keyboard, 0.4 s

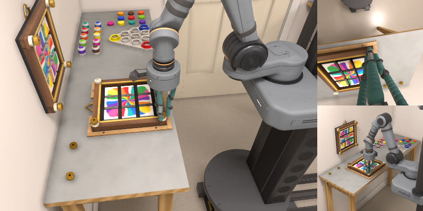R 14 646 639, 0 100 0, 66 0 -75, 22. Camera 700, 0 69 72, 100 0 0

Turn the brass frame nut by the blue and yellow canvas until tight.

> q6 z10
